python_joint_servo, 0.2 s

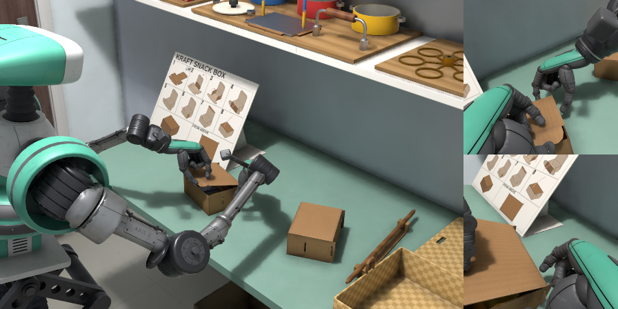R joints 51 24 -32 76 75 -66 -16, 600 -58 55, -15 41 -90, 74 65 18, 35, tips 15 12 124, 15 81 125, 6 43 74, -10 41 66, -21 39 60. L joints 41 23 -47 123 12 -81 65, 494 -26 111, 17 -37 -91, -98 -2 -18, 14, tips 15 -26 124, 15 -67 125, 7 -43 74, -10 -40 66, -21 -39 59. Torso joints 218. Base. Camera -252 -1244 984, 50 71 -49, 82 -57 0
right.servo_j([0.893, 0.415, -0.559, 1.333, 1.316, -1.144, -0.281])
right.gripper.move(0.035)
right.move_thumb(0.015, 0.012, 0.124)
right.move_index(0.015, 0.081, 0.125)
right.move_middle(0.006, 0.043, 0.074)
right.move_ring(-0.010, 0.041, 0.066)
right.move_little(-0.021, 0.039, 0.060)
left.servo_j([0.722, 0.401, -0.824, 2.139, 0.217, -1.414, 1.141])
left.gripper.move(0.014)
left.move_thumb(0.015, -0.026, 0.124)
left.move_index(0.015, -0.067, 0.125)
left.move_middle(0.007, -0.043, 0.074)
left.move_ring(-0.010, -0.040, 0.066)
left.move_little(-0.021, -0.039, 0.059)
torso.move(0.218)
base.move(0.000, 0.000, 0.000)

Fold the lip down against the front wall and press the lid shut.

right.move_index(0.015, 0.082, 0.125)
right.move_middle(0.006, 0.043, 0.075)
left.servo_j([0.721, 0.401, -0.825, 2.138, 0.216, -1.412, 1.140])
left.gripper.move(0.013)
left.move_ring(-0.010, -0.040, 0.065)
left.move_little(-0.021, -0.039, 0.060)
